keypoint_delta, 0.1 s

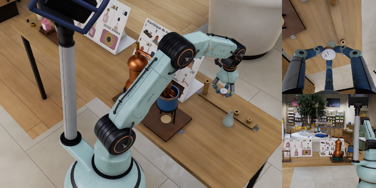R 386 1116 1054, 2 100 1, 100 -2 -8, 34, tips 0 -26 147, 21 12 146, -22 13 147. Base. Camera 1307, 0 73 68, 100 0 0

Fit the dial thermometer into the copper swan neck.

R454464514512499498482500501t500510496i487493494m515491493 B500500500
